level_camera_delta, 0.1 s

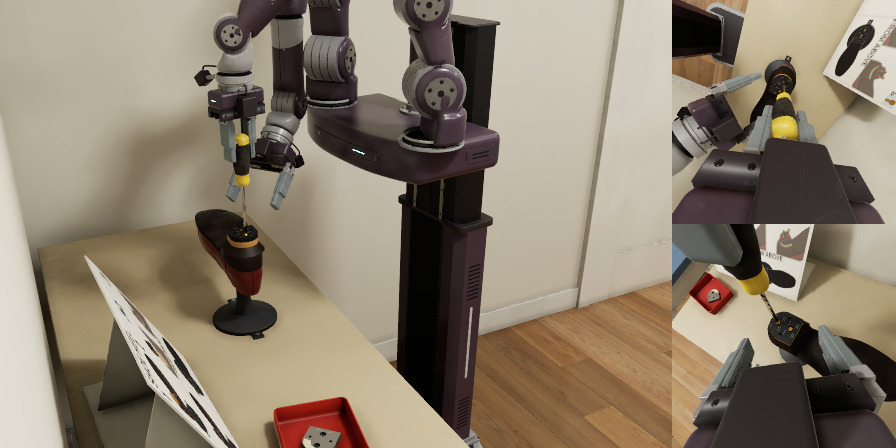R -171 521 1330, -31 72 -63, -90 0 44, 94. L -187 406 1276, 0 100 0, -76 0 -65, 32. Base. Camera 795, 0 40 92, 100 1 0

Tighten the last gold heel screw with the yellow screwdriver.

R500500500 L500502500500500500468 B500500500
